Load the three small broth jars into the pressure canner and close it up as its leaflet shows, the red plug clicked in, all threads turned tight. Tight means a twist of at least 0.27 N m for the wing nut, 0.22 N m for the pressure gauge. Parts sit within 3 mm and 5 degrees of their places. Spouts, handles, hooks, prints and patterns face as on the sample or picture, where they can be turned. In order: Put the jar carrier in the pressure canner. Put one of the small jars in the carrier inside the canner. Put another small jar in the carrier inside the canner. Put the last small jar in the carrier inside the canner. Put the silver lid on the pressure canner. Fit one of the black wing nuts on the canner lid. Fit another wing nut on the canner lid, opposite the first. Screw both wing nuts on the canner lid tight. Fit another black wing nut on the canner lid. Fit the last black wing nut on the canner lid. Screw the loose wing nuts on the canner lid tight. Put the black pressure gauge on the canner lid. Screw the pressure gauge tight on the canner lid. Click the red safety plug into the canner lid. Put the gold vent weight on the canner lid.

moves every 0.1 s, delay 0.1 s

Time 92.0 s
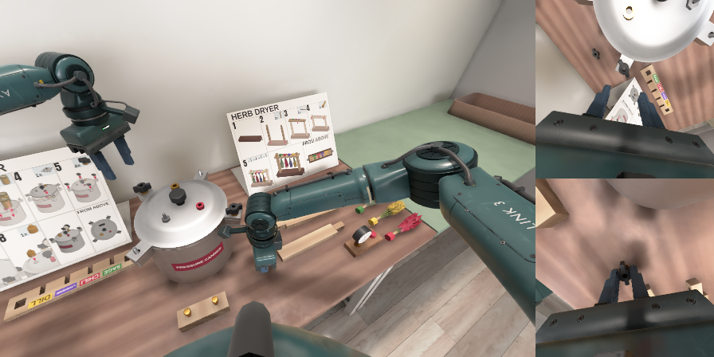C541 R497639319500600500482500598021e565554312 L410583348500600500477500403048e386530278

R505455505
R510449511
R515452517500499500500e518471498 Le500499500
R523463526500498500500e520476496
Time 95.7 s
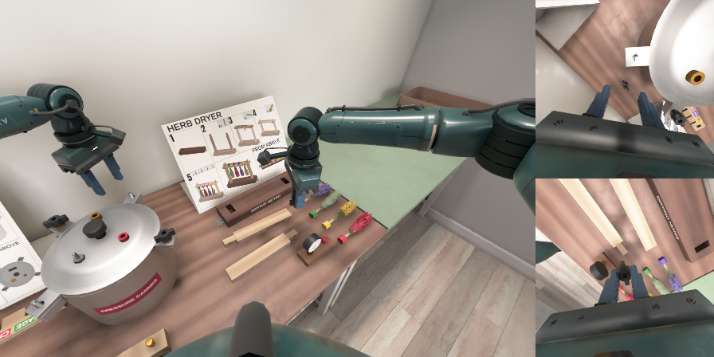C541 R520604347500600500477500597021e583537310 L395598348500600500477500403048e383535276

R524462528 L473550500500501500500
R524464527 L481551500
R522468524 L488547500
R516476518 L493536500
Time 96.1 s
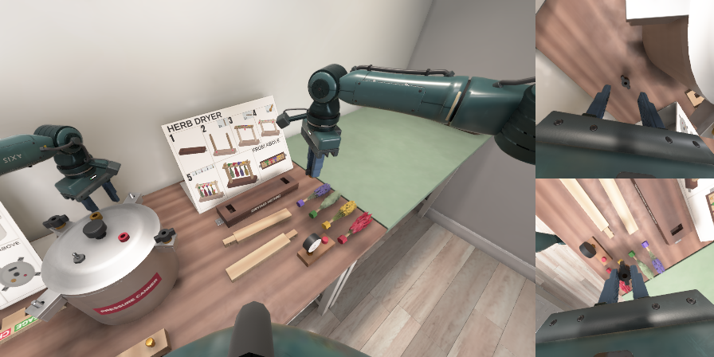C541 R530589358500600500477500597021e586530308 L385619348500600500476500403048e383544276

R510483512 L497524500
R505492506 L499512501
hold
hold
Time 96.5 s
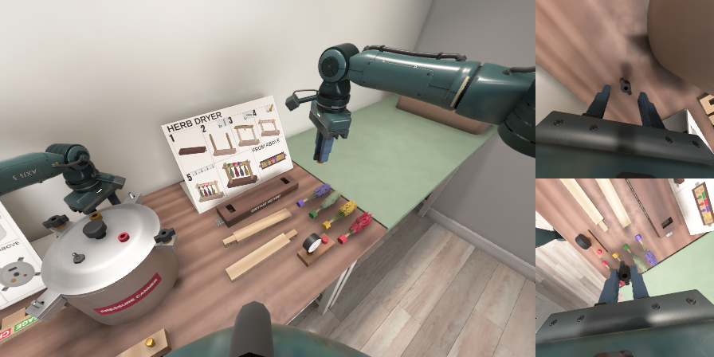C541 R534583363500600500477500597021e585528308 L383628348500600500476500403048e385550278

hold
hold
L499504499
L497509498500499499500
L496515498
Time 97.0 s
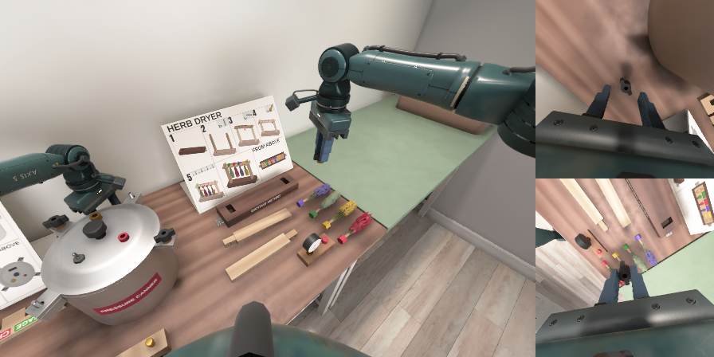C541 R534583363500600500477500597021e585528308 L383629348500600500476500403048e385550278

L496519499
L499520499
L500519499500500500460
L500514500500499500460
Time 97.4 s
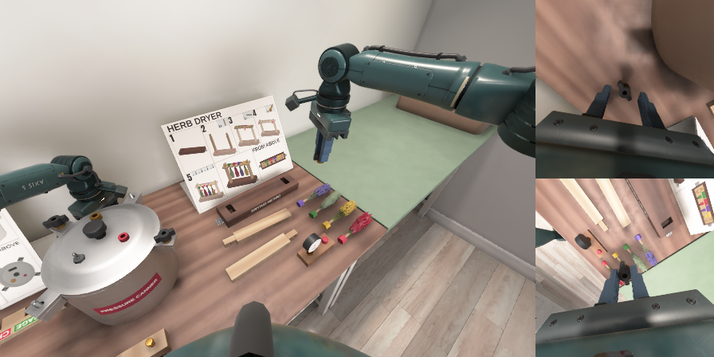C541 R534583363500600500477500597021e585528308 L382637348501600500477500403048e386554278

L500510500500499500460
L500504500501500500461
hold
hold
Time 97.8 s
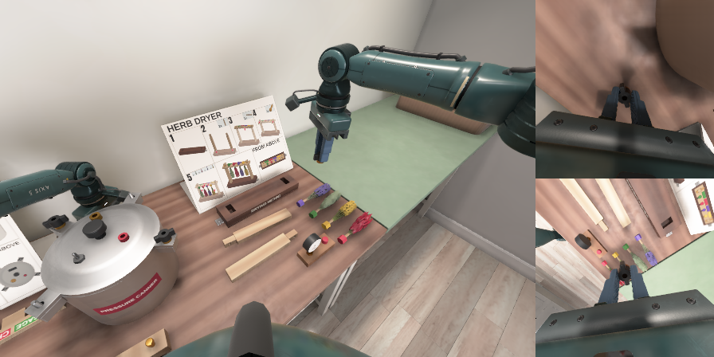C541 R534583363500600500477500597021e585528308 L382640347501600500477501403020e387556279

hold
hold
L500500500
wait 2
L500492500
L500481500
L500464500
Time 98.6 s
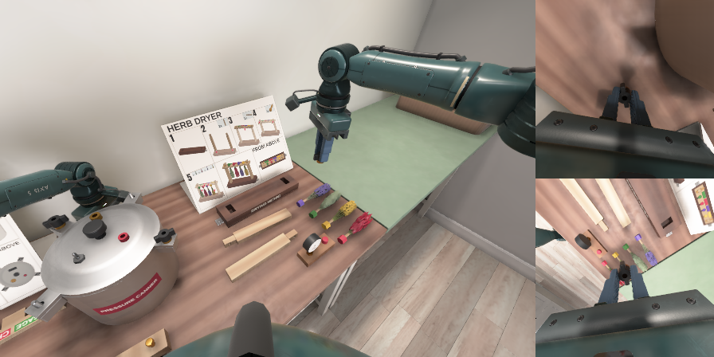C541 R534583363500600500477500597021e585528308 L382639347500600501477501403019e387555278

L500450500e489474493
L502440500e489470491
L506438499e491471492
L514440497499500500500
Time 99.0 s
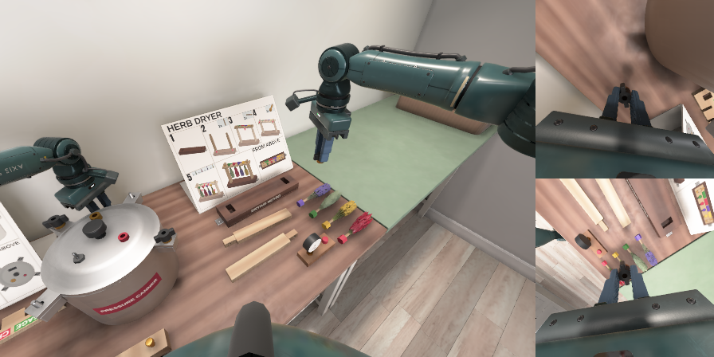C541 R534582363500600500477500597021e585528308 L382620347500600501477501403019e382545275

L522442496
L532449493499501501500
L540455492
L548462490
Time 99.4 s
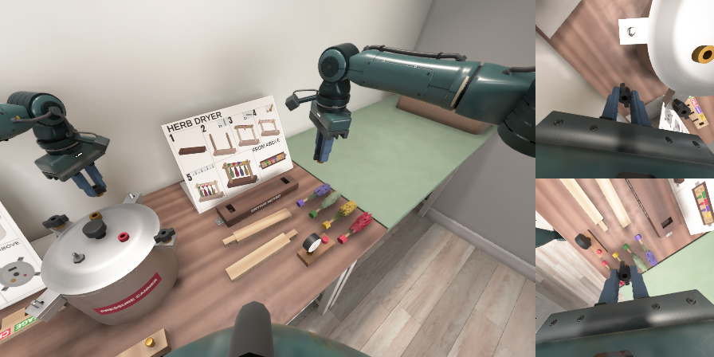C541 R534583363500600500477500597021e585528308 L391596346500600500477500403019e380535272

L553468489500501499500
L556474488
L558478487
L560483487499501500500e515487515
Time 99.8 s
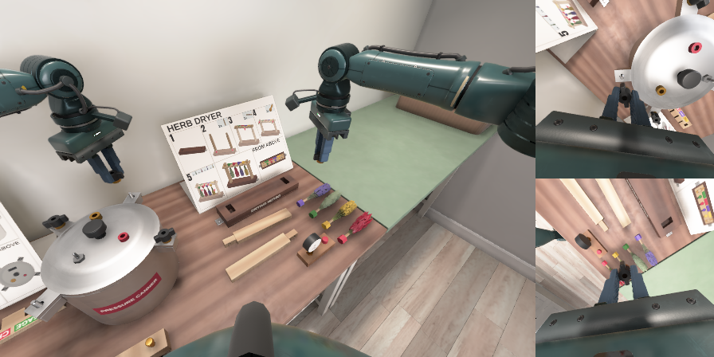C541 R534583363500600500477500597021e585528308 L413582342500600501476501403019e382530274

L561487487e518486517
L562492487
L562496487500501499500
L562501486
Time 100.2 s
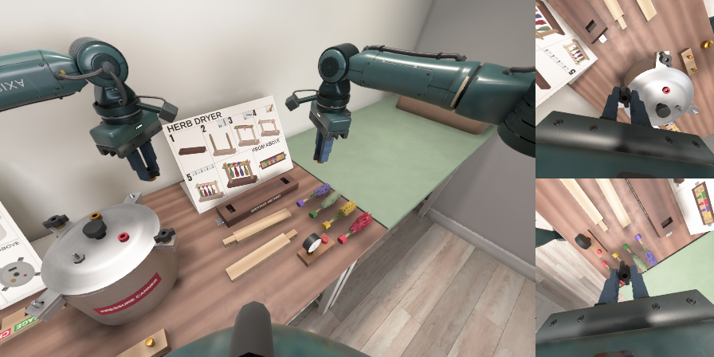C541 R534583363500600500477500597021e585528308 L438576336500600500475500403019e389525281

L562505486500501500500
L562508487500501500500
L561511487
L557511487500501499500
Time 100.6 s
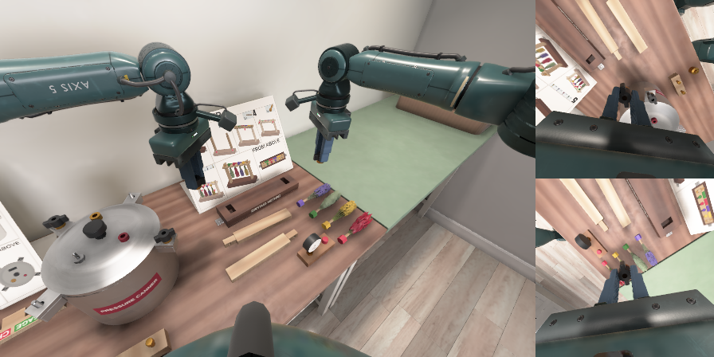C541 R534583363500600500477500597021e585528308 L465578331499600500474500404019e403523291

L553511488
L539508491e530499512
L526505494e521498507
L512502498
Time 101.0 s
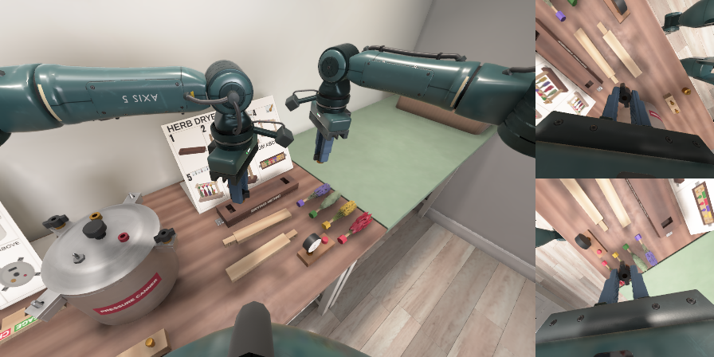C541 R534583363500600500477500597021e585528308 L486582327500600500473500404019e417524299

hold
hold
hold
B500500501
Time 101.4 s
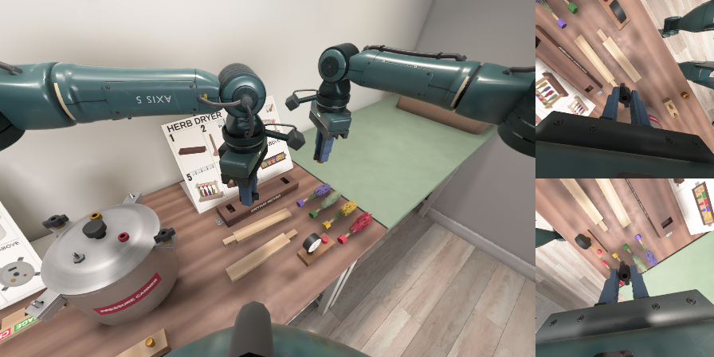C541 R534583363500600500477500597021e585528308 L490583326500600500473500404019e420523300

B499502509
B498505524
B496508541
B495511555
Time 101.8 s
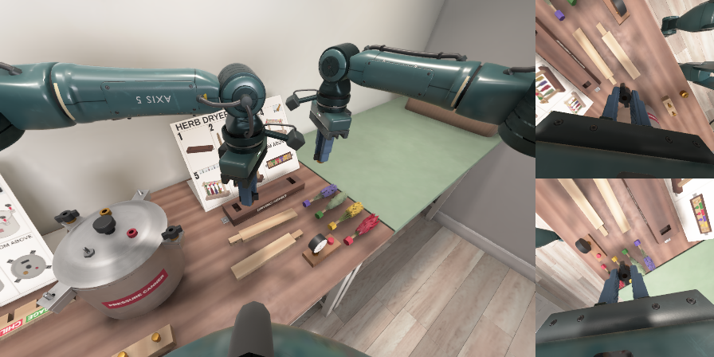C541 R534583363500600500477500597021e586528307 L489583326500600500473500404019e421523301

B493513565
B493514570
B493513569
B494512564
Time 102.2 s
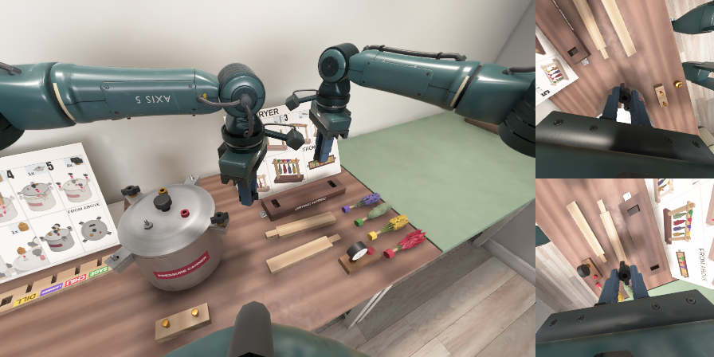C541 R534583363500600500477500597021e588528306 L489583326500600500473500404019e423523302

B495510554
B496508540
B497505524
B499502511
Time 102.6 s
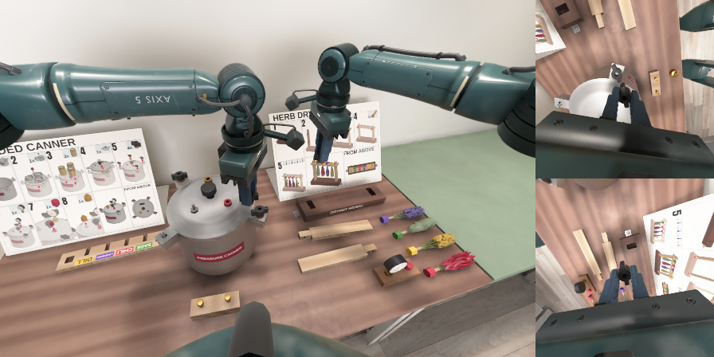C541 R534583363501600500477500597021e586528307 L490583326501600500473501404019e421523301

B500503515
B500507530
B499511548
B499514561
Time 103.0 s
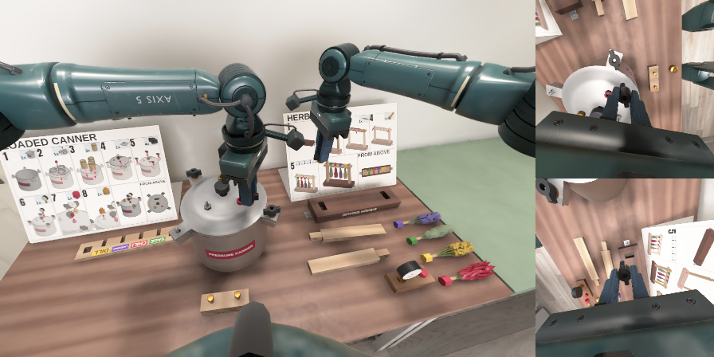C541 R534583363500600500477500597021e586528306 L489583326500600500473500404019e421523301

B498515568
B498515568
B498514564
B499513555
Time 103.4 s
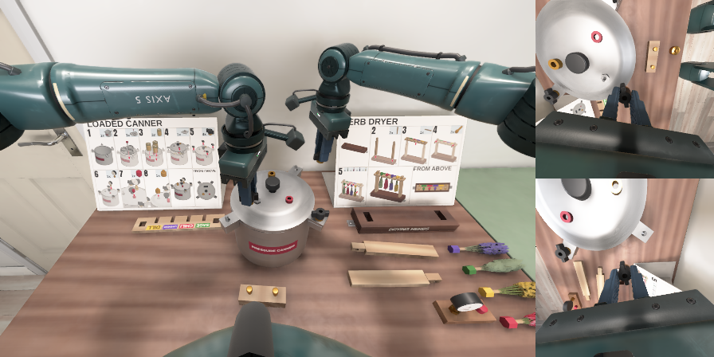C541 R534583363500600500477500597021e588528306 L489583326500600500473500404019e423523302

B500509541
B500505524
hold
hold
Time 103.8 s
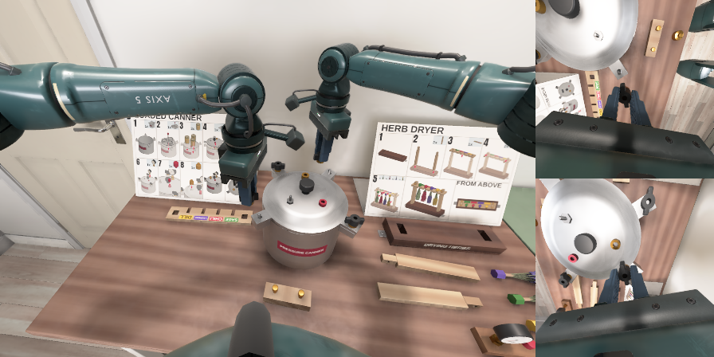C541 R534583363501600500477500597021e585528308 L490583326501600500473500404019e421523300

hold
hold
hold
hold
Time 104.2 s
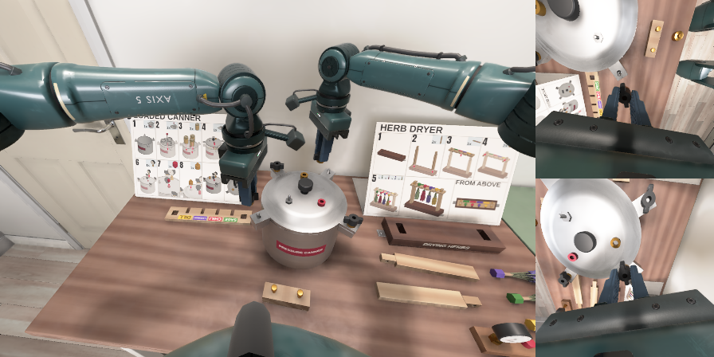C541 R534583363500600500477500597021e585528308 L489583326500600500473500404019e420523300

hold
R502504503 L504504502500498500500
R505509506 L508508504500495500500
R509515510 L514514506500492500500
R511518513 L517517508500491500500
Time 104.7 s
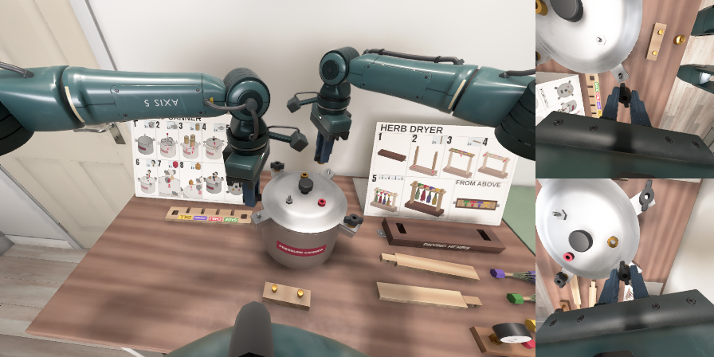C541 R535585364500600500477500597021e585529308 L492585328500600500478500403019e422524301

R509517512 L515516507500492500500
R506512508500499500500 L511511505501494500500
R503505504 L505505502
R501501501500500500500 L502502500500499499500
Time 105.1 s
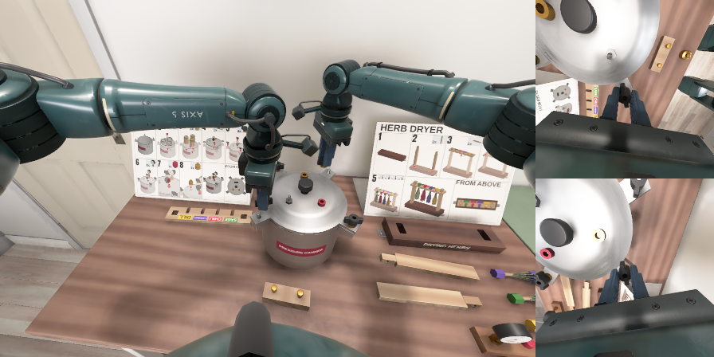C541 R539591369500600500477500597021e584533309 L497591330500600501488501401019e428527303

R500500500
hold
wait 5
R502500501 L498500500
R505501501 L496501499500502500500
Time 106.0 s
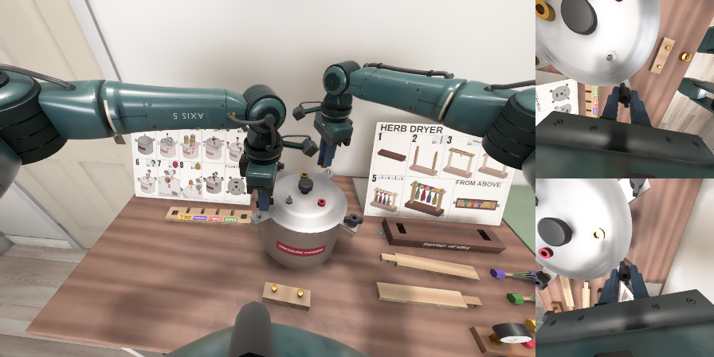C541 R539591369500600500477500597021e584533309 L497591330501600501488501401019e428527303

R509502502 L493503499500503500500
R511504502 L492505498500504500500
R509506502 L493506498500503499500
R506507501 L495507499500502499500
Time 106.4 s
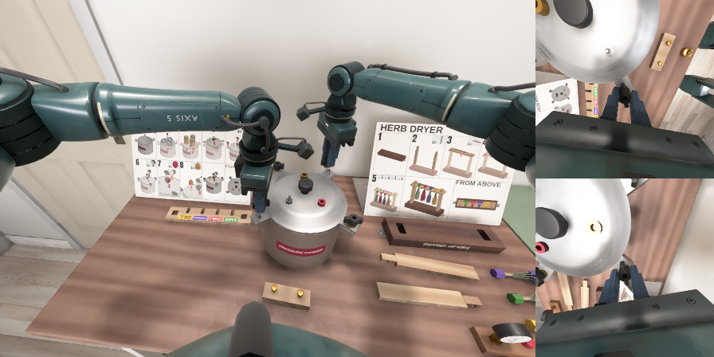C541 R542592370500600500477500597021e585534309 L495592330501600501484501401019e426528302

R503507501 L497508500500501500500
R501507501 L499508500
R500506500 L501506500
R500504500 L501504500
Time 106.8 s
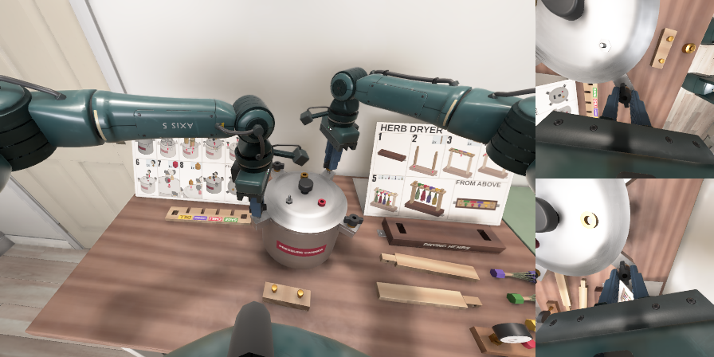C541 R543595370500600500477500597021e586535308 L493595330501600501482501402019e424530302

R500502500
hold
hold
R500502500 L500501500
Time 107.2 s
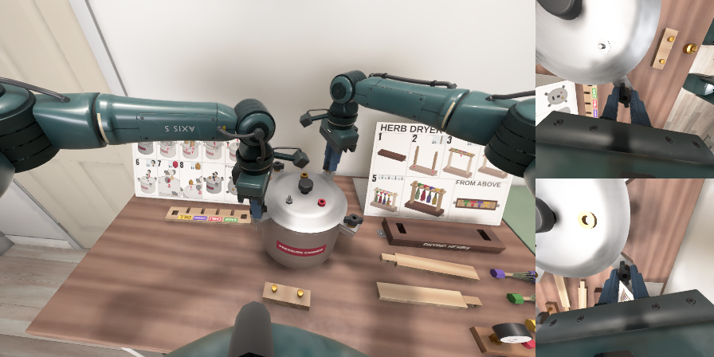C541 R543596370500600500477500597021e586536309 L494596330501600501482501402019e425530302

R500503500 L500503500
R500504500 L500505500
R500504500 L500504500500501500500
R500503500500504499500 L500502500500504500500
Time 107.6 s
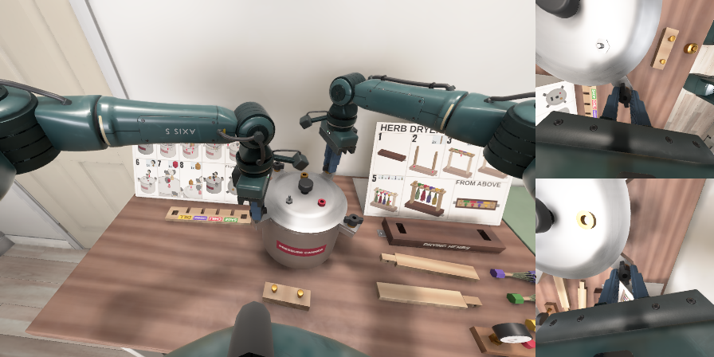C541 R543598370500600500477500597021e586536309 L494597329502600500482501402019e425531303

R500502500500510500500e499496500 L500502501500511500500
R500502500500519500500 L500502501500525500500
R501502500500530500500 L500502501500540500500
R501502500500544500500 L500502501500552500500
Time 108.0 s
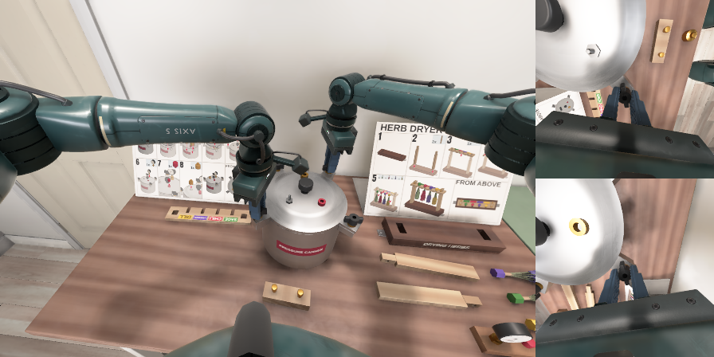C541 R543597370501600500496500600021e585535309 L494597330501600500458501409019e425531303

R501502500500554500500 L500502502500558500500
R501502500500560500500e500498500 L501502502500561500500
R501502499500562500500 L501502502500562499500
R501502499500562500500e500496500 L501502503500561499500
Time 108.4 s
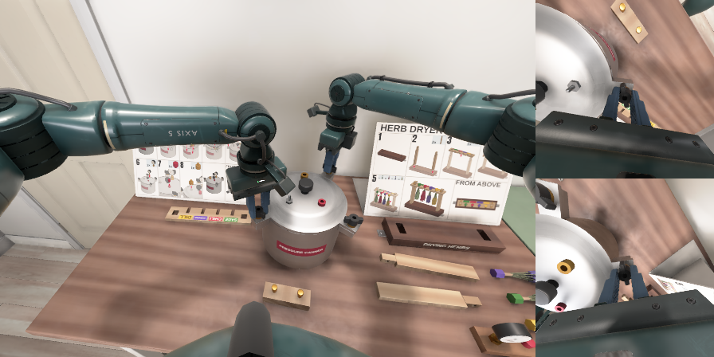C541 R544598370501600499567500574021e585536309 L494598330500600499405500469019e425534303

R501502499500561500500 L502502503500561499500
R501502498500562500500 L502502503500562499500
R501502498499562500500e502497498 L502502503500562499500
R501502498499562501500 L503502502500562499500
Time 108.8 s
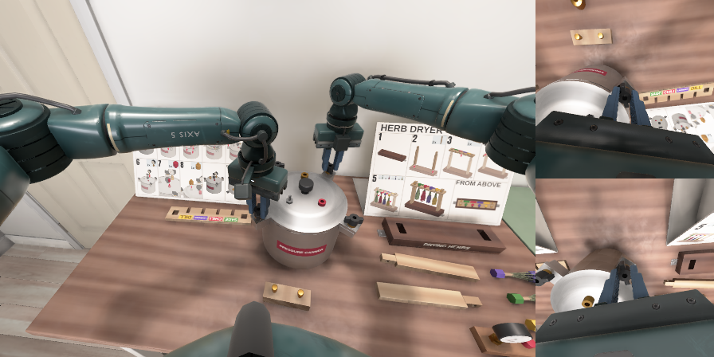C541 R544598370500600499600500495021e585534309 L494597329499600499416500554019e426535303

R500502498499560501500 L503502502500561499500
R500502498499561501500e502496499 L504502502500561499500e500501499
R500502498500562501500 L504502502500563499500e500501500
R500502498500562501500 L504502501499563499500e500502500
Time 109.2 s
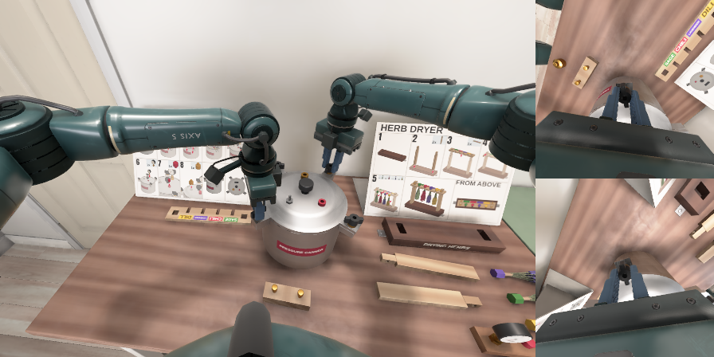C541 R544598370500600499560500420021e585533309 L494598330498600500487499599019e426536304

R499502498500559501500 L504502501499561499500e500502500
R499502498500550501500 L504502500499562499500
R499502498500537501500 L504502500499562499500
R499502498500521501500 L504502500499562499500
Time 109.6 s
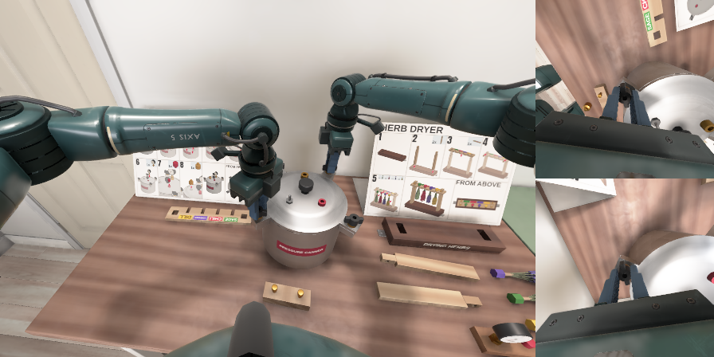C541 R544598370500600500487500401021e585531308 L494597330498600502568500573019e425536303

R499502498500508501500 L504502499499561499500
L503502499499563499500
L503502499499561500500
L502502499499557500500
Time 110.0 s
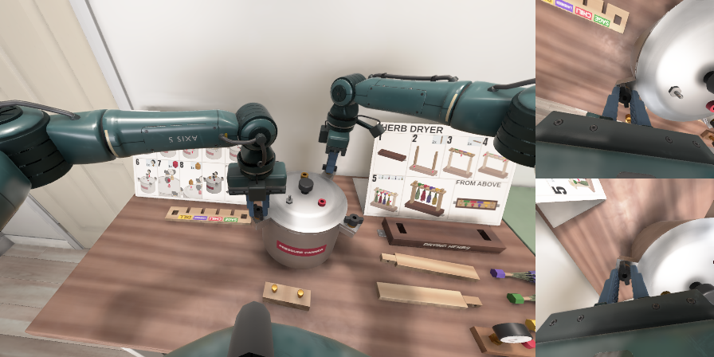C541 R544598370500600500474500403021e585531308 L494598330500600502600501494019e424537303

L502502499499548500500
L502502499499530500500
hold
hold
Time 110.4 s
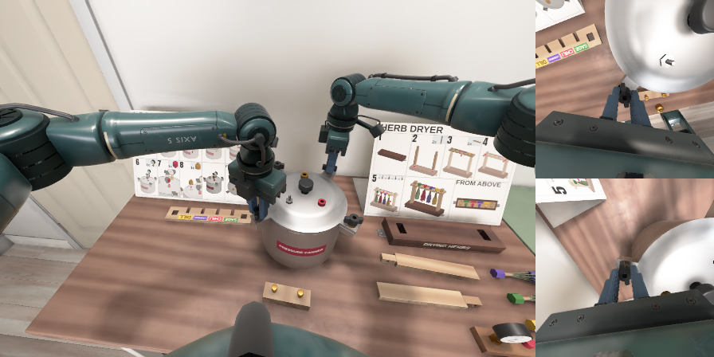C541 R544598370499600500474500403021e585531308 L494598330500600502582501442019e424538303

hold
R499502498500479500528 L502501499499481500529
R499502499500457500500e501501499 L501501499499460500500
R501500500501445500500 L500500500498446500500
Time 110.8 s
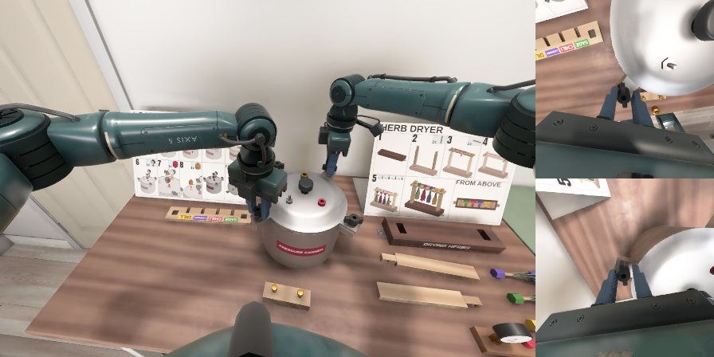C541 R543598369500600499494499400031e585531308 L494598329500600502590501457029e424538303

R501499501501441500500 L499499501499441500500e501495500
R501500501500439500500 L500498501499439500500
R500500501500440500500e498502502 L500498501499440500500
R500500501500439499500 L500499500499439500500
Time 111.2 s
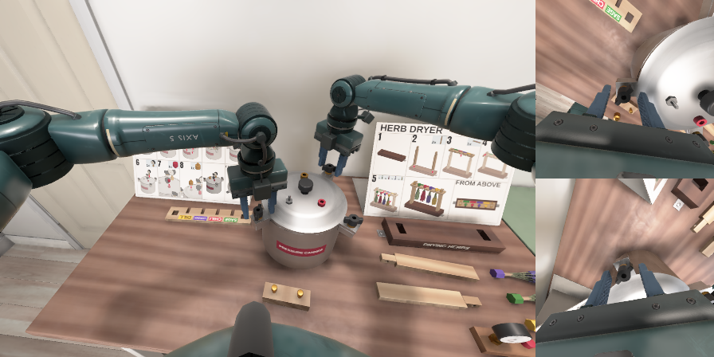C541 R544598370499600500571500429049e586533308 L494598330500600500592500539048e424537303

R500500501500439499500 L499500500500439500500
R500501500500440500500 L500500500500440500500
R500501500500439500500e501503500 L500500500500439500500
R500500501500439500500 L501500500500439500500
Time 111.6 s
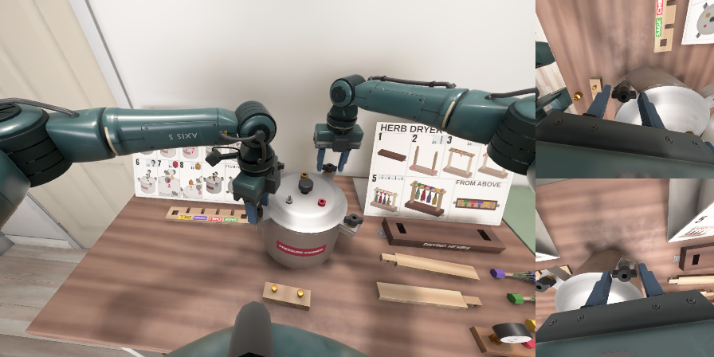C541 R544598370500600500600500509049e586535308 L494597330500600500529500596048e424537303

R500500501500439500500e499499500 L500500500500439500500
R500500500500440500500 L500501500500440500500
R500499500500439500500 L500500500500439500500e502494500
R500500500500439500500 L500500500500439500500
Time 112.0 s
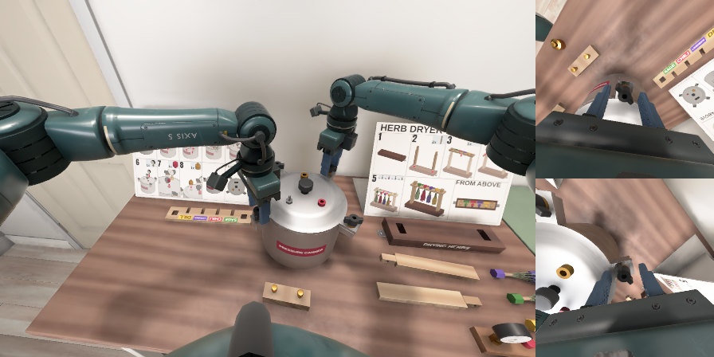C541 R544598370500600500557500582049e586535308 L494597330501600501445500583048e424536303

R500501500500439500500 L500500500500439500500
R500501500500439500500e500501500 L500500500499439500500
R499500500501439500500 L500500500499439500500
R499499500501439500500 L500500500500440501500
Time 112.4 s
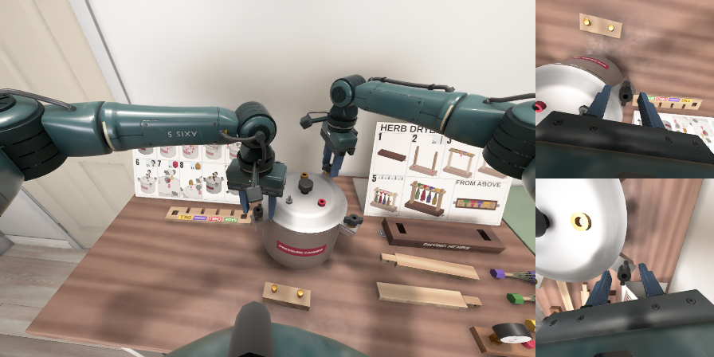C541 R544599370500600499473501596049e586537309 L494597330501600501401501510048e425534303

R500500499500439500500e500500500 L500500500500438501500
R500500500500443500500 L500500501500439500500
R500500500500450500500 L500500501500440500500
R500500500500469500500 L500500500500444500500
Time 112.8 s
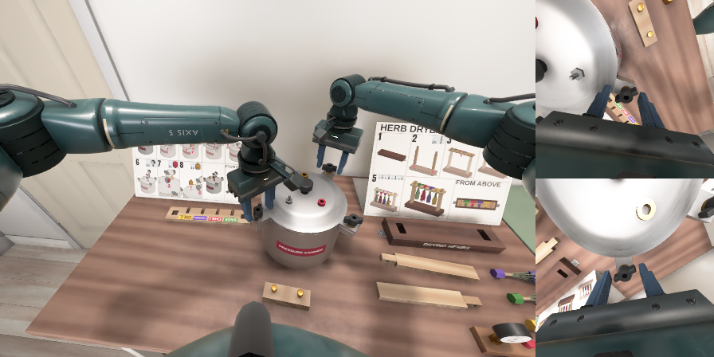C541 R543598370499600500410500543049e586537309 L494597330500600501429500430048e425532303

L500500500500451500500
R500500500500498500500 L500500500500470500500
L499500500500488500500
hold
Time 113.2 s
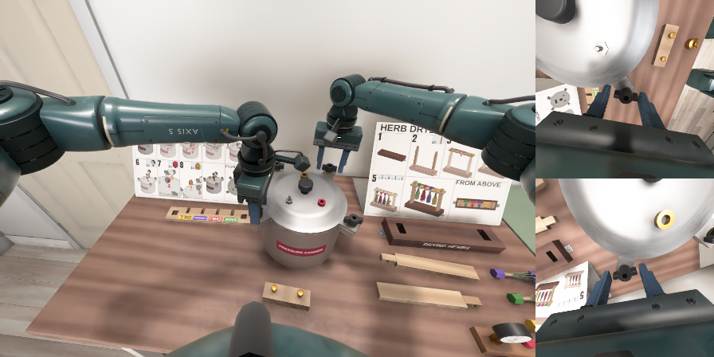C541 R543598370500600499403500526049e586537309 L494597330500600501478501402048e425531303

L500500500
R500500500500500500460 L500500500500500500460
R500500500500500500460 L500500500500500500460
R500500500500500500460 L500500501500500500460
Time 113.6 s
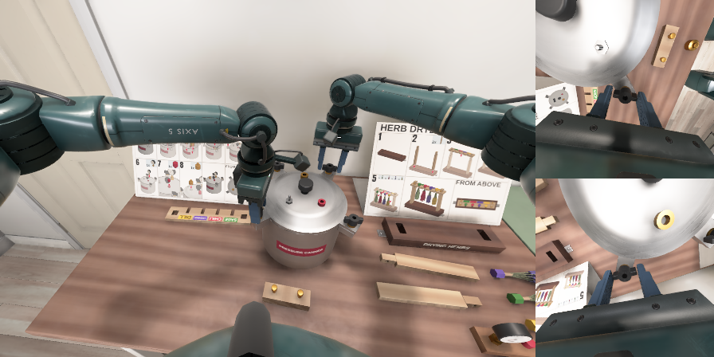C541 R543598370500600499403500526040e586537309 L494597330500600500479500402039e425531303

R500500500500500500490 L500500502500500500490
R500500500500504500490 L501500502500503500490
R500500500500521500490 L501500502500520500490
R500500500500540500500e500497500 L501500502500540500500e500500500
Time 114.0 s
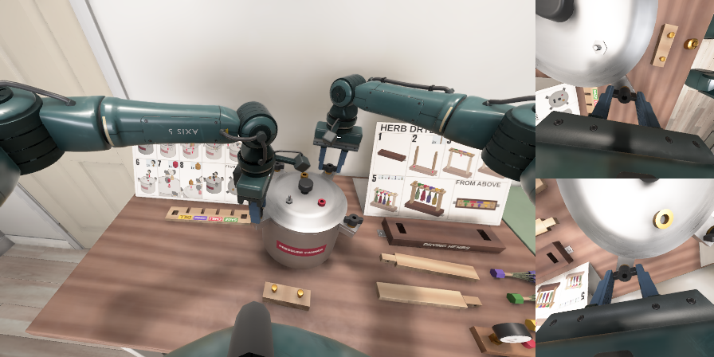C541 R544598370500600499405500531039e586537309 L494597330500600500475500403038e425531303

R500500500500553500500 L501500502500553500500
R500501500500559500500 L501500502500559500500
R500501500500560500500e500498500 L501500502500561499500
R501500500500561500500 L501500502500562499500
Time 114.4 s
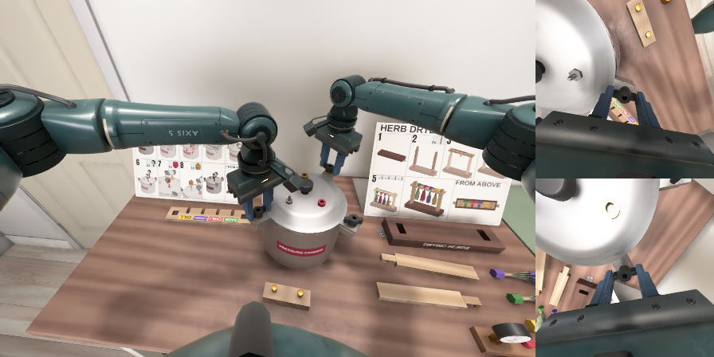C541 R544598370499600500453500588039e586537309 L494598329500600500415500447038e425532303

R501501500500562500500e499496501 L501500502500562499500
R501501500500560500500 L502500502500561499500
R501500500500561500500 L502500502500562499500
R501500500499562500500e499497500 L502500501500562499500
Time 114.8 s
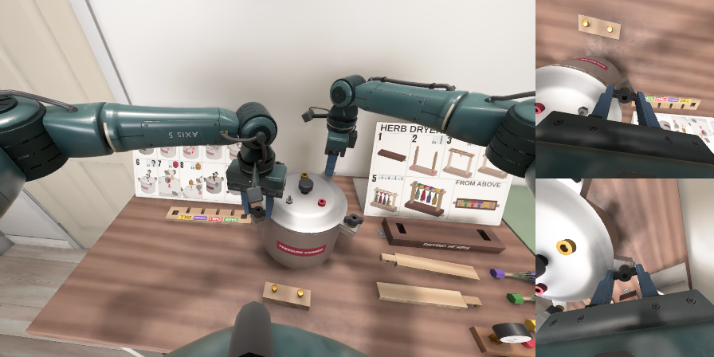C541 R544598370500600500538500593039e586536309 L494597329500600500405499531038e425534303

R501500500499562500500 L502500501500562499500
R501500500500561500500 L502500501500562499500
R501500500500561500500e499496500 L502500501500563499500
R501500500500560500500 L502500501500562499500
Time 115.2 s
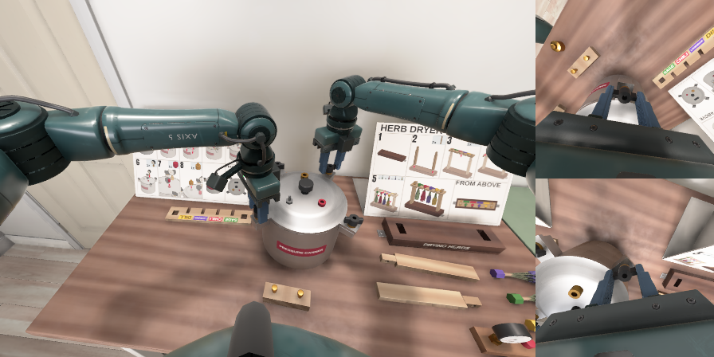C541 R544598370500600500596500529039e586535308 L493598329500600501464499593038e425536303

R501500500500561500500 L502500500499562499500e500501500
R501500500500561501500 L502500500499562499500
R501500500500561501500e500496500 L502500500499562499500
R501500499500562501500 L502500500499562499500
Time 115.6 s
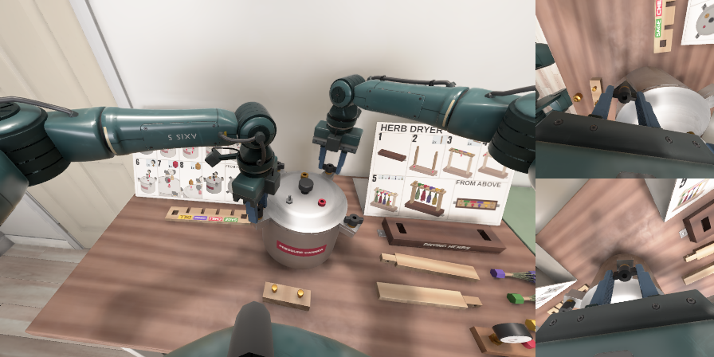C541 R544598370500600500584500446039e586534308 L493597330500600501549499587038e424536303

R501500499500562501500e500495500 L502500500499562500500
R501500499500561501500 L502500500499562500500
R501500499500558500500 L501500500499562500500
R500500499500552500500e500496499 L501500500499562500500
